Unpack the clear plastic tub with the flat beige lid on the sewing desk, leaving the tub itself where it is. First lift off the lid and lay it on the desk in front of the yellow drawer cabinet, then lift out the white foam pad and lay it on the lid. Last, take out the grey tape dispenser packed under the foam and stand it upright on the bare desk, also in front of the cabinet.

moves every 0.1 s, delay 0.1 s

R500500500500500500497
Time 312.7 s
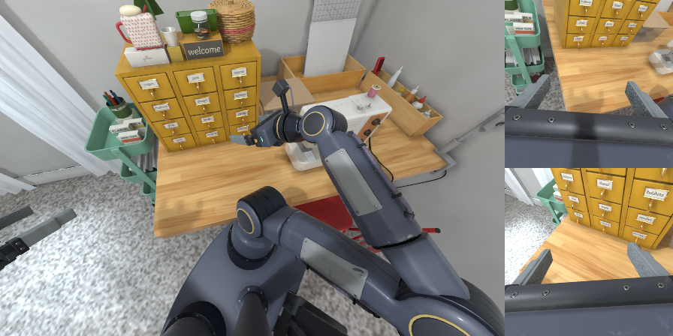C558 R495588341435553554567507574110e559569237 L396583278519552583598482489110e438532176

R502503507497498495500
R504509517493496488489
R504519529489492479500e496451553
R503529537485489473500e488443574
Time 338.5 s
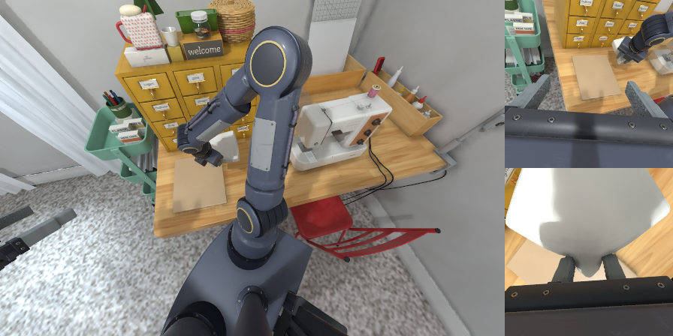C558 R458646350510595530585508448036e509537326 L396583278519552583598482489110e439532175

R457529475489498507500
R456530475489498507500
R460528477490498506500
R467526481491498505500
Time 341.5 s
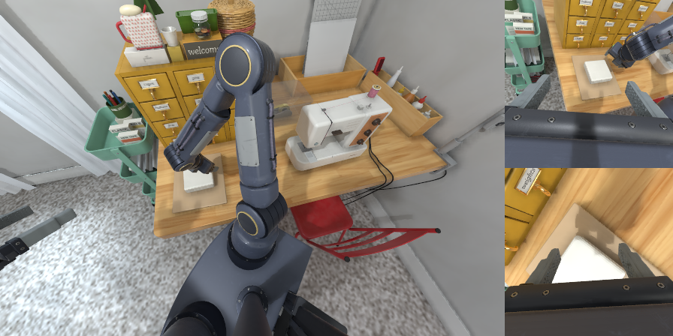C558 R454648355512584553581523446085e498539330 L396583278519552583598482489110e439532175

R553482543514508496500
R553483541510508496500
R555485539508507497500
R555486537506507499500
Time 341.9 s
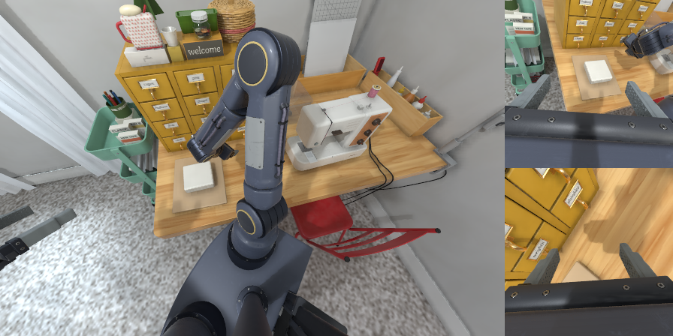C558 R476641373523570567576530443088e507536325 L396583278519552583598482489110e439532175

R557486536504507500500
R556486535503506500500
R556487536503506500500
R556488537502506501500
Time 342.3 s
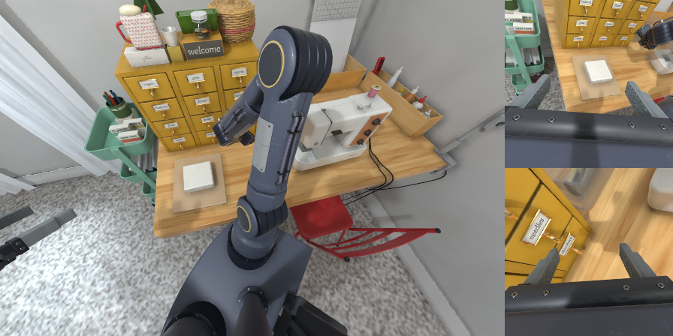C558 R501635390531565569570533437088e517533317 L396583278519552583598482489110e439532175

R552488538501505502500
R551487540501505502500
R547488543500505503500
R544489547500505503500
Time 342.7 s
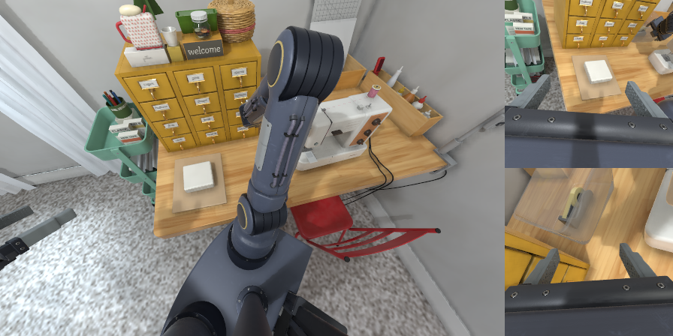C558 R520631404534565568565535433088e518533316 L396583278519552583598482489110e439532175

R540489552499505504500
R534490553498505505500
R528492555496505506500e506521536
R524496556494505506500e513528541
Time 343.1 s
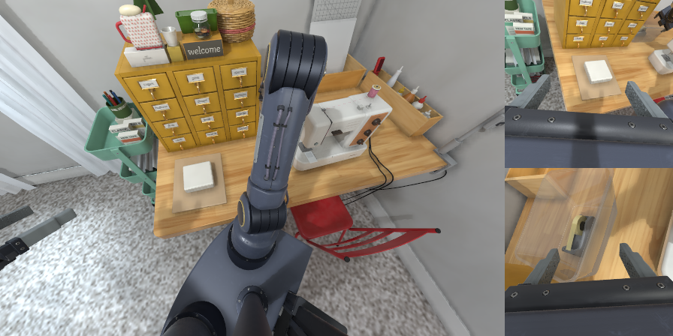C558 R537627425536568564558537428088e516538326 L396583278519552583598482489110e439532175

R518505553492506507500e515536545
R511513550490506509500
R505523543489507509500
R501530533489506508500
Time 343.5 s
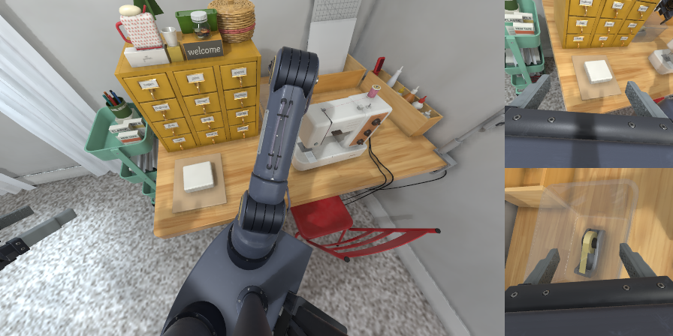C558 R545628447533578552548534419088e522552344 L396583278519552583598482489110e439532175

R497535526489506507500
R497538520490506507500
R497539515492505505500
R498535509494504503500
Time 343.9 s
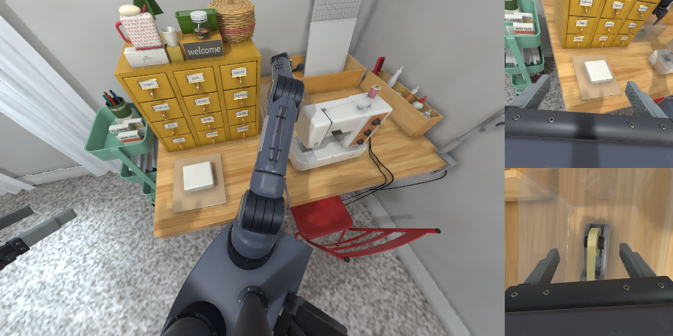C558 R545643459528589535537524410088e523577361 L396583277519552583598482489110e439532175

R498532505496502502500
R499523502499501501500
R500514500
R500507499
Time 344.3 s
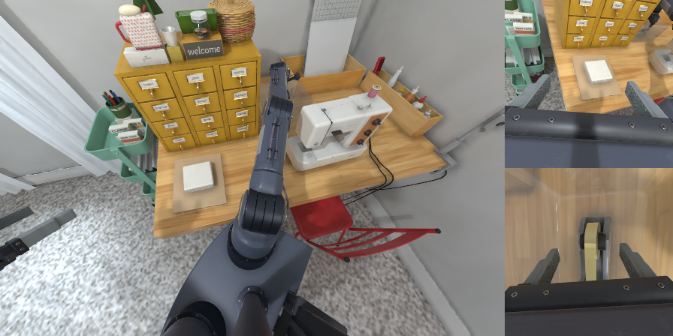C558 R545656462526592528533519407088e520595367 L396583277519552583598482489110e439532175

hold
hold
hold
hold
R500499499
